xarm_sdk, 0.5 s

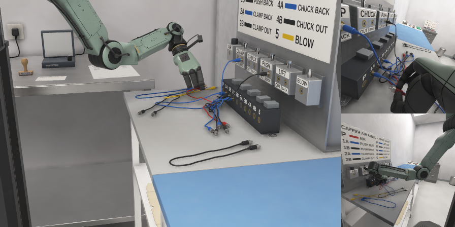R 612 190 49, 32 -7 -94, -6 -100 5, 0, tips 22 42 128, 25 66 131, 8 54 75, -13 52 67. Base. Camera 219 -1326 477, 17 93 -32, 98 -18 -1
arm.set_servo_cartesian([612.2, 189.7, 48.9, 177.0, -18.9, -2.8])
arm.set_gripper_position(0)
arm.move_thumb(22.2, 42.0, 128.1)
arm.move_index(25.3, 66.3, 131.0)
arm.move_middle(8.2, 54.1, 75.1)
arm.move_ring(-13.4, 51.9, 67.2)
base.move(0.0, 0.0, 0.0)

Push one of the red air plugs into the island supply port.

arm.set_servo_cartesian([656.5, 190.4, 32.8, 167.3, -17.0, -1.6])
arm.move_thumb(26.5, 62.0, 117.6)
arm.move_index(29.4, 47.1, 117.3)
arm.move_middle(8.1, 54.8, 74.4)
arm.move_ring(-13.5, 52.7, 66.4)
